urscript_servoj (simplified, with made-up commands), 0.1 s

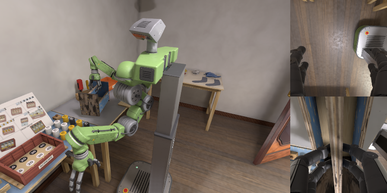R joints 1 23 76 14 122 158 -81, 592 -168 1028, -5 17 -98, -96 -27 0, 11, tips 19 -16 145, 18 11 146, -18 10 146, -18 -16 146. L joints 72 -50 89 79 105 165 123, 173 473 923, 0 0 -100, 0 -100 0, 126, tips 18 74 147, 18 -74 147, -18 -74 147, -18 74 147. Torso joints 693. Base. Camera -224 813 1620, 29 -84 -47, -93 -35 5
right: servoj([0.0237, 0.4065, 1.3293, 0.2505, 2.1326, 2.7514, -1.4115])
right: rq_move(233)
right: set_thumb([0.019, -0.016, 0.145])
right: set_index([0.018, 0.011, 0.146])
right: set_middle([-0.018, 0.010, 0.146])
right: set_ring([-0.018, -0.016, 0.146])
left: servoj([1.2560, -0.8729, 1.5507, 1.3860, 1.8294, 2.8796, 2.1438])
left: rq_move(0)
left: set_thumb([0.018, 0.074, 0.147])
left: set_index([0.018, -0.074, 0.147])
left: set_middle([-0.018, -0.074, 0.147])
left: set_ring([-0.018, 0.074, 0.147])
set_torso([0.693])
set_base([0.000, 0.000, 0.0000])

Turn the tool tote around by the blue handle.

right: servoj([0.0240, 0.4067, 1.3463, 0.2402, 2.1265, 2.7593, -1.4180])
right: rq_move(255)
right: set_thumb([0.018, 0.020, 0.122])
right: set_index([0.018, -0.037, 0.106])
right: set_middle([-0.018, -0.039, 0.102])
right: set_ring([-0.018, 0.034, 0.105])
left: servoj([1.2599, -0.8715, 1.5469, 1.3881, 1.8325, 2.8777, 2.1420])
set_base([0.000, 0.000, -0.0001])
